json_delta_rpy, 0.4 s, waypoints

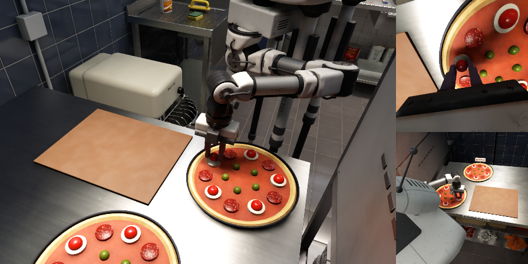R 579 227 47, 1 0 -100, -49 87 0, 28. Base. Camera 1020 640 614, -52 -58 -63, -76 64 4

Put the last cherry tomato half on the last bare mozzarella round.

{"arm": {"position": {"x": 0.1, "y": 0.2, "z": -9.3}, "rotation": {"roll": -0.2, "pitch": -0.1, "yaw": 0.3}, "grip": 0.39}, "base": {"forward": 0.4, "left": -0.2, "turn_left": 0.0}}
